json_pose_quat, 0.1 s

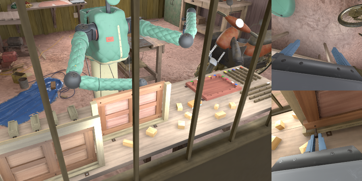R 821 -40 44, 86 -8 -50, -9 -100 1, 12. L 247 768 282, 0 0 -100, 0 100 0, 110. Base. Camera 1906 -811 1038, -73 43 -54, 51 86 0
{"right": {"position": [0.821, -0.040, 0.044], "rotation": [0.025, 0.866, -0.039, 0.498], "gripper": 0.012}, "left": {"position": [0.247, 0.768, 0.282], "rotation": [0.001, 0.000, -1.000, 0.001], "gripper": 0.110}, "base": [0.000, 0.000, 0.000]}

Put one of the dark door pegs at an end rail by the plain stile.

{"right": {"position": [0.827, -0.040, 0.036], "rotation": [0.024, 0.866, -0.039, 0.497], "gripper": 0.000}, "left": {"rotation": [0.001, 0.000, -1.000, 0.000]}}
